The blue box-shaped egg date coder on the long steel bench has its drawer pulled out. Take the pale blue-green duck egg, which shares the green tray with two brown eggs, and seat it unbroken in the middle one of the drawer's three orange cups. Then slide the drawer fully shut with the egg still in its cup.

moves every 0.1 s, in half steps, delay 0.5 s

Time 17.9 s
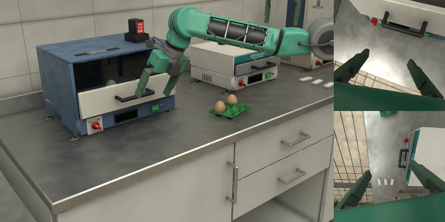C522 R611561630495600499420496560104e695522589 L487597532458589518573521565103e606551506

done
